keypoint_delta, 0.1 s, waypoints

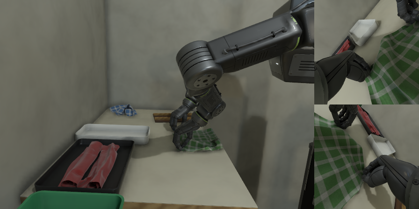R 108 361 1000, -3 100 3, -90 -1 -44, 0, tips 14 37 101, 17 49 104, 3 49 104, -11 47 103, -24 48 92. L 107 361 814, -2 100 -3, 99 1 -14, 0, tips 13 -41 100, 17 -47 104, 3 -46 103, -11 -45 102, -23 -47 92. Base. Camera 373, 1 24 97, 100 -2 0

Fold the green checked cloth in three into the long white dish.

R501504502502500500502500499t501510496i500490497m500497499r500498500l500498500 L502502500501501500501501500t501492497i500509497m500503499r500502500l500502500 B500500500
